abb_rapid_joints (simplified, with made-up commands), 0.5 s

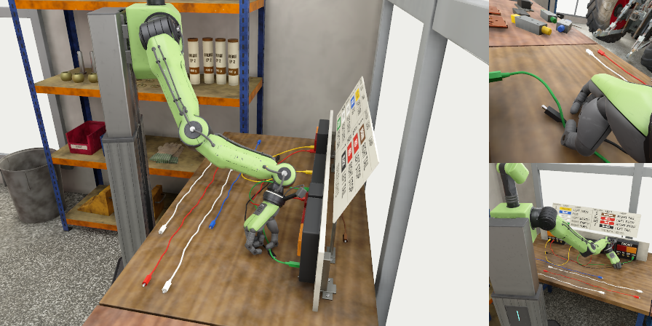R joints 16 38 53 -94 145, 346 -607 -3, 12 -30 -95, -93 -38 0, 4, tips 17 34 105, 18 63 108, 7 43 75, -10 40 66. Torso joints 773. Base. Camera 201 -1469 697, 9 89 -44, 99 -10 0
MoveAbsJ [15.9,37.8,53.1,-93.8,145.3], v10, fine, tool0;
g_MoveTo 4.2;
Set_thumb [17.1,33.9,104.6];
Set_index [18.0,62.8,107.8];
Set_middle [6.6,43.4,74.6];
Set_ring [-9.9,39.9,66.2];
Set_torso [773.0];
Set_base [0.0,0.0,0.0];

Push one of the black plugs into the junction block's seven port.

MoveAbsJ [16.4,37.7,51.6,-92.6,145.2], v20, fine, tool0;
g_MoveTo 2.2;
Set_thumb [18.0,35.1,105.0];
Set_index [19.0,58.1,105.8];
Set_middle [6.6,43.5,74.0];
Set_ring [-10.0,40.2,66.0];
Set_base [-0.1,0.0,0.0];
